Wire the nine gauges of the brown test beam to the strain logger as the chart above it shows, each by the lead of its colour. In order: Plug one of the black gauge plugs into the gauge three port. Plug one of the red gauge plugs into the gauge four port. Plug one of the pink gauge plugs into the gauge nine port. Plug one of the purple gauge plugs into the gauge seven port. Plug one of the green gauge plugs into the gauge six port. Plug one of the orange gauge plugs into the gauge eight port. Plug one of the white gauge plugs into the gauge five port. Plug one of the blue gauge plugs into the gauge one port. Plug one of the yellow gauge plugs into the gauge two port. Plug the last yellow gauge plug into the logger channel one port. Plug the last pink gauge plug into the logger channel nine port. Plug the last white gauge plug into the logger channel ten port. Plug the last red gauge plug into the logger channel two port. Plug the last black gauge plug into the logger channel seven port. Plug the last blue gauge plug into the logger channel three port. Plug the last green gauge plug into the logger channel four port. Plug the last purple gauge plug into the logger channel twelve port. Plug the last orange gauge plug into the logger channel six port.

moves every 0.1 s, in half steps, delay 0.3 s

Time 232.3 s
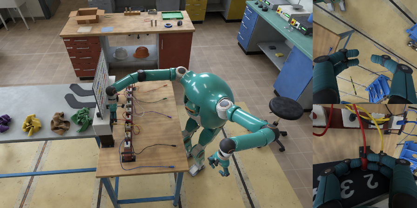C545 R423778486502594467514467407011t500484630i512513630m488512630e468734562 L582758379500600500554500416024t500521629i512480630m488480630e649715407

Rm500507500
R502496500m500505501
R507474509t500501500
R516446518500498500500m500499501
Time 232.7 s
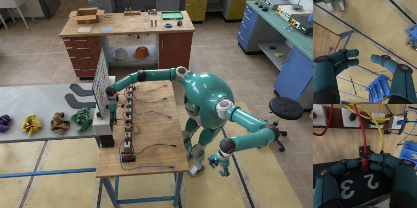C545 R422778486502594467514467407025t500478629i512520631m488521630e468734562 L582758379500600500554500416024t500521629i512480630m488480630e649715407

R543426526500492500500m500497500
R569424525502484500500m500496500
R584440519504464501500
R591462510506444501500e504478519
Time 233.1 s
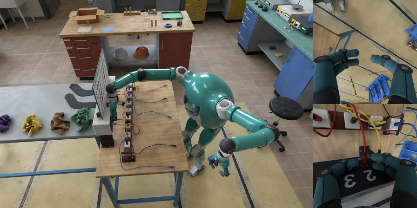C545 R425770488502594467516467407026t500479629i512520631m488523631e468729568 L582758379500600500554500416024t500521629i512480630m488480630e649715407

R594482503508438503500
R595494497508436503500
R596502495508436503500
R594506494506436503500
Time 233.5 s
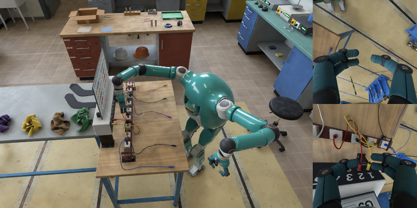C545 R444759492510595472544471415024t500479629i512520631m488520631e469725573 L582758379500600500554500416024t500521629i512480630m488480630e649715407

R588510494505436505500
R581514495505436505500e501500478
R577518494503438504500
R575520494503438506500
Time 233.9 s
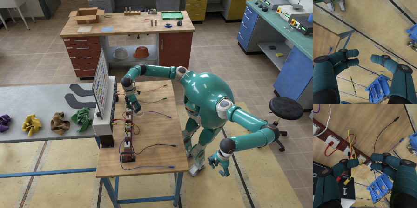C545 R465759492517597484580476445024t500479629i512520631m488520631e469726570 L582758379500600500554500416024t500521629i512480630m488480630e649715407

R571524495503438506500
R567526495501438506500
R565530495499438508500
R565532497499438508500e504510470
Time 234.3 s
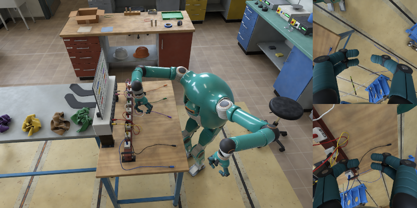C545 R480763491518598494597481482024t500479629i512520631m488520631e469726566 L582758379500600500554500416024t500521629i512480630m488480630e649715407

R563536496499438506500
R561540496499438506500
R561546496497438506500
R559546496495438507500
